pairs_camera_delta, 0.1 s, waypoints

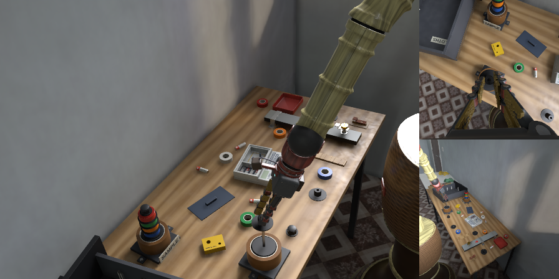R 148 205 1162, -27 74 62, 10 -61 78, 22. Base. Camera 1082, -11 -78 -61

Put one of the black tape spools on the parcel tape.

position x=+4 y=+31 z=+24 rotation rx=+0.0 ry=+0.3 rz=+0.0 grip=-9 | base forward=+0 left=+0 turn_left=+0.0
